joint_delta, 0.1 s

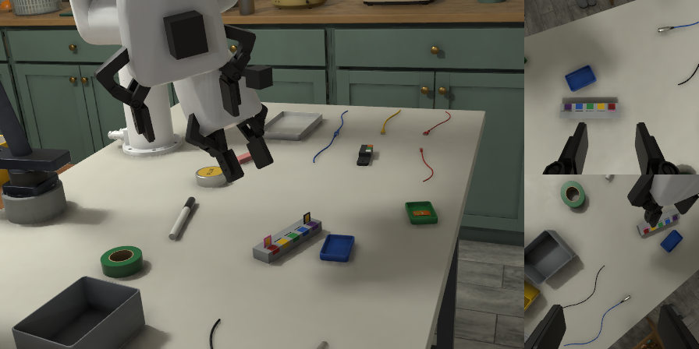R joints 43 -26 -27 135 -5 65 -111, 412 -227 1075, 1 14 -99, 75 65 9, 89. L joints 90 8 -41 136 -30 12 52, 412 -66 963, 45 -22 -87, -44 -90 0, 50. Camera 697 -842 1276, -30 88 -38, 95 29 -7

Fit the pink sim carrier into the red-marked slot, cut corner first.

L503487501498497518500500
